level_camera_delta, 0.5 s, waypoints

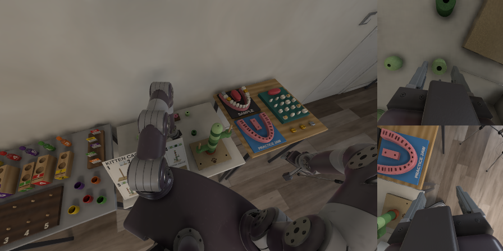R 492 654 218, 31 90 30, 71 -1 -70, 78. L -75 906 461, 16 98 11, 50 1 -86, 60. Base. Head 25 57. Camera 951, 0 84 55, 100 0 0

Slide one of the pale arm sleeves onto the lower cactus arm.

L500523500 B500500500
